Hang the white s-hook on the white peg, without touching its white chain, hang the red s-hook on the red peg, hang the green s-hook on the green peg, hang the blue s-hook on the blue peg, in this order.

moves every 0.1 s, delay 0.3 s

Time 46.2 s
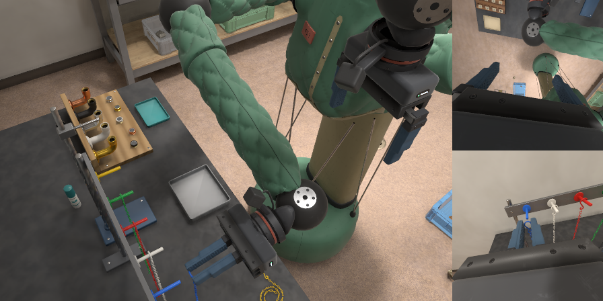C551 R485653312415518450449500586015e477618453 L548604346500600500454500589110e671575356

hold
hold
R498498500
R495498498
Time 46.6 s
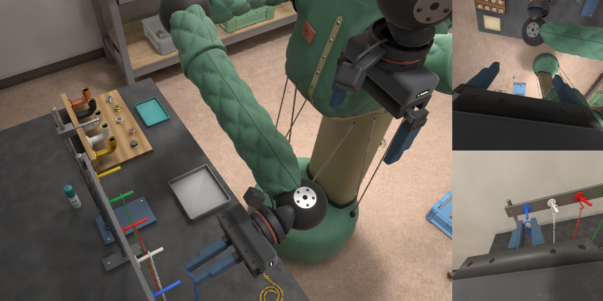C551 R485653312415518450449500586015e477618453 L548604346500600500454500589110e671575356

R492498497
R491498496
R490498496
R490498496
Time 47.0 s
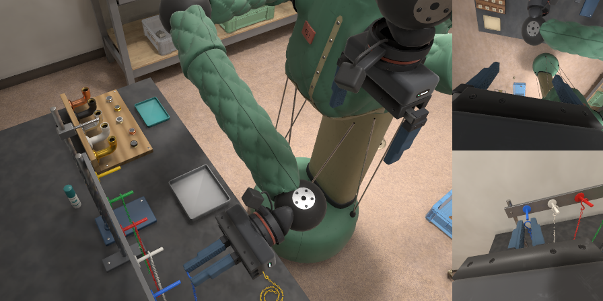C551 R484653312415518450449500586015e477618453 L548604346500600500454500589110e671575356

R490498496
R491498496
R493499496
R494498498
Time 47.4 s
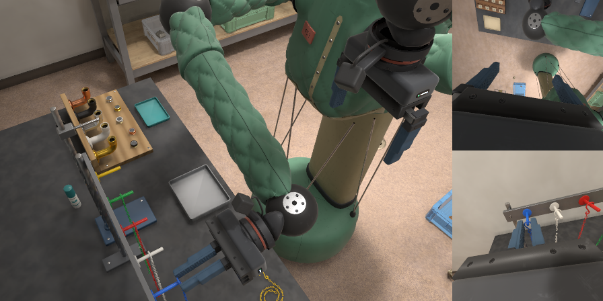C551 R481653310415518450449500586015e478619453 L548604346500600500454500589110e671575356

R496499499
R498499501499500500519
hold
R501499502
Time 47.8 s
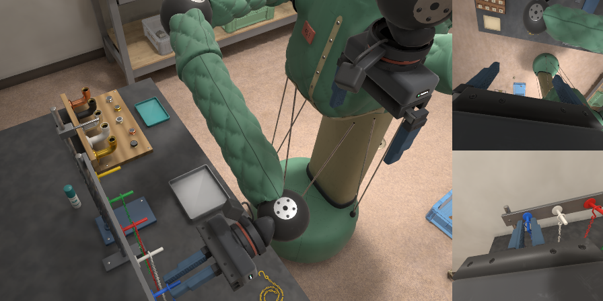C551 R477653307415518450449500586015e478620452 L548604346500600500454500589110e671575356

hold
hold
R500498502
hold
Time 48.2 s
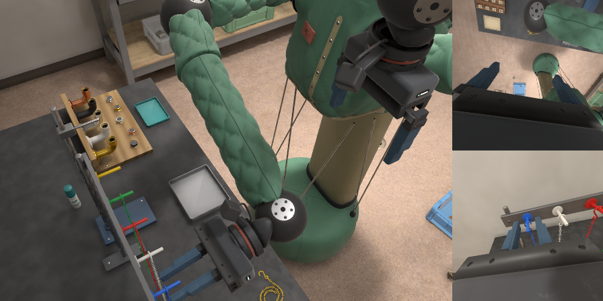C551 R476654307415517450449501586034e478620452 L548604346500600500454500589110e671575356

hold
hold
hold
hold
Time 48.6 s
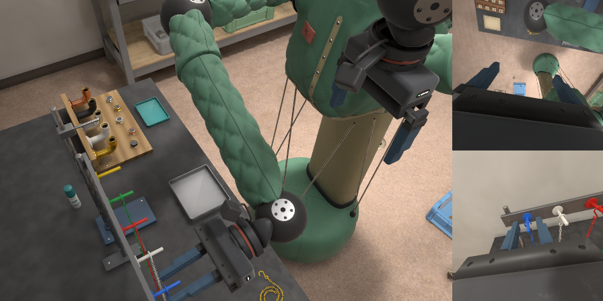C551 R476654307415517450449501586034e478620452 L548604346500600500454500589110e671575356

hold
hold
hold
hold
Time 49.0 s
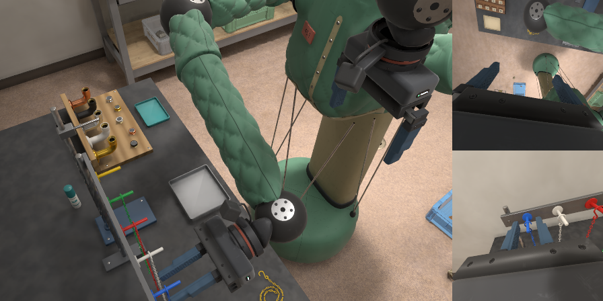C551 R476654307415517450449501586034e478620452 L548604346500600500454500589110e671575356

hold
hold
hold
hold
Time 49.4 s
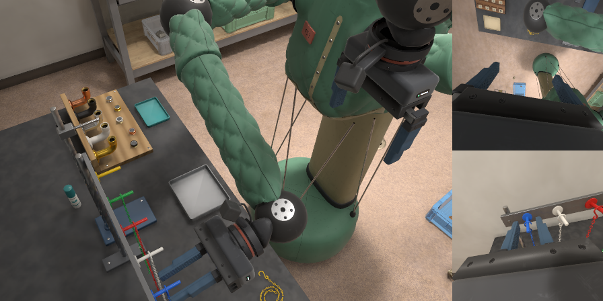C551 R476654307415517450449501586034e478620452 L548604346500600500454500589110e671575356

hold
R506498505
R512498509
R521498514
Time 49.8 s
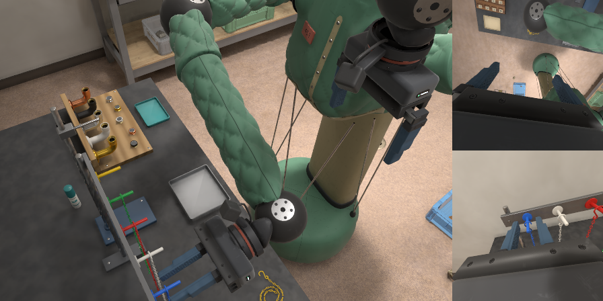C551 R476654307415517450449501586034e478620452 L548604346500600500454500589110e671575356

R528498518e505504495
R537499522501500500500e506502495
R539499524e507501494
R536498523e508500494
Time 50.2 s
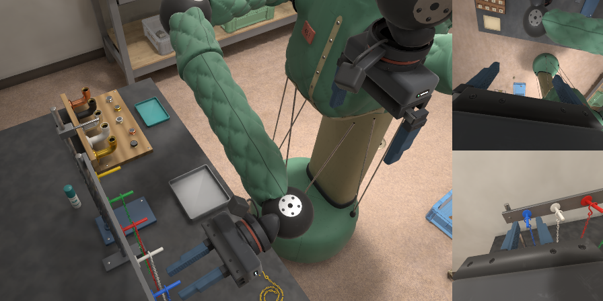C551 R480654310415517450449501586034e478619453 L548604346500600500454500589110e671575356

R531498520e509502492
R522498514e508503493
R514498510e508504492
R507499506e507505493
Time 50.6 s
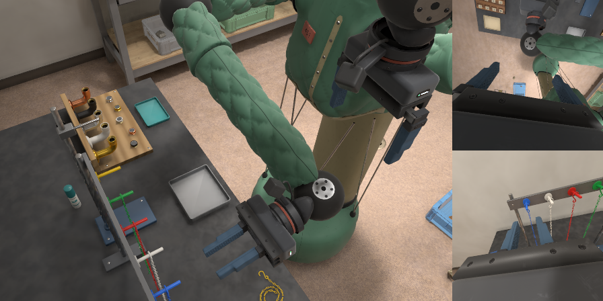C551 R495654318416518449449500586034e478616453 L548604346500600500454500589110e671575356

Re506507493
hold
hold
hold
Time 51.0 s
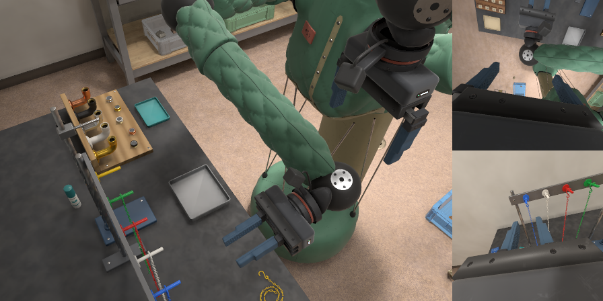C551 R502654322415518450449500586034e479615453 L548604346500600500454500589110e671575356

hold
hold
hold
hold
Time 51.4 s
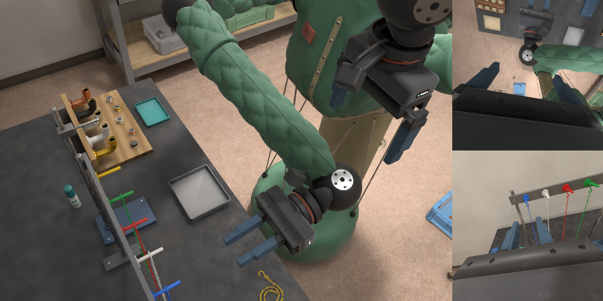C551 R502654322415518450449500586034e479616453 L548604346500600500454500589110e671575356

hold
hold
hold
hold
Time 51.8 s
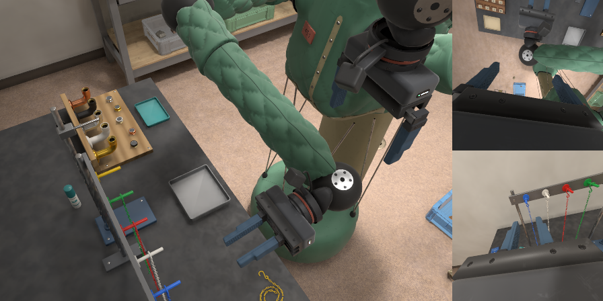C551 R502654322415518450449500586034e479616453 L548604346500600500454500589110e671575356

hold
hold
hold
hold
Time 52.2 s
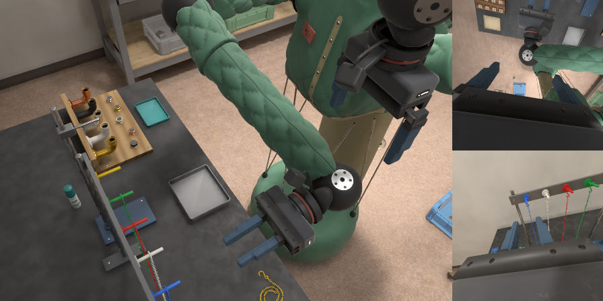C551 R502654322415518450449500586034e479616453 L548604346500600500454500589110e671575356

done
